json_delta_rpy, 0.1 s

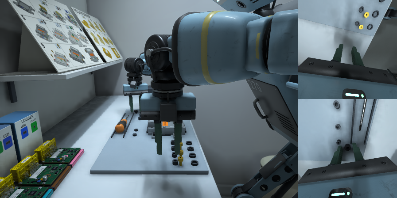R 591 -199 33, 1 0 -100, 96 28 1, 32. L 447 327 93, 0 0 -100, -100 -1 0, 28. Base. Camera 451 759 308, 8 -97 -23, -100 -7 -4

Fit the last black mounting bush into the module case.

{"right": {"position": {"x": 0.0, "y": 0.0, "z": -0.5}}}
